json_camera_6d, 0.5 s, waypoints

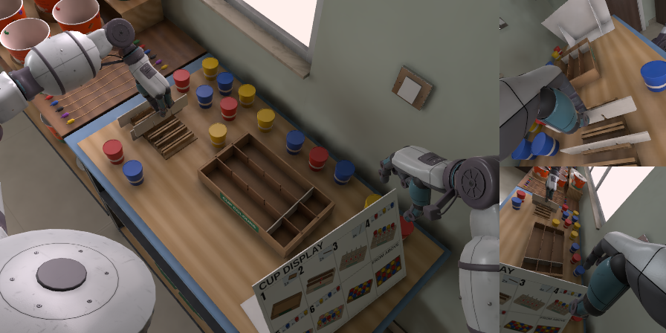R 304 58 900, -3 54 84, -37 -79 50, 48, tips 22 11 153, 22 104 155, 8 55 93. L -276 -174 1354, 6 59 81, -81 -44 38, 0, tips 21 -50 153, 25 -68 154, 9 -54 84. Camera 1169, 2 -54 -84
{"right": {"position": [0.304, 0.058, 0.900], "rotation": [-0.929, 0.297, -0.220, -0.369, -0.786, 0.496], "gripper": 0.048, "thumb": [0.022, 0.011, 0.153], "index": [0.022, 0.104, 0.155], "middle": [0.008, 0.055, 0.093]}, "left": {"position": [-0.276, -0.174, 1.354], "rotation": [-0.576, 0.683, -0.449, -0.815, -0.436, 0.382], "gripper": 0.000, "thumb": [0.021, -0.050, 0.153], "index": [0.025, -0.068, 0.154], "middle": [0.009, -0.054, 0.084]}}

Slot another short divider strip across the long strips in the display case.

{"right": {"position": [0.305, 0.059, 0.900], "rotation": [-0.929, 0.297, -0.219, -0.369, -0.787, 0.495], "gripper": 0.048, "thumb": [0.022, 0.011, 0.153], "index": [0.022, 0.105, 0.155], "middle": [0.008, 0.055, 0.092]}, "left": {"position": [-0.180, -0.129, 1.294], "rotation": [-0.569, 0.681, -0.462, -0.820, -0.428, 0.380], "gripper": 0.000, "thumb": [0.022, -0.063, 0.148], "index": [0.026, -0.056, 0.150], "middle": [0.009, -0.055, 0.079]}}
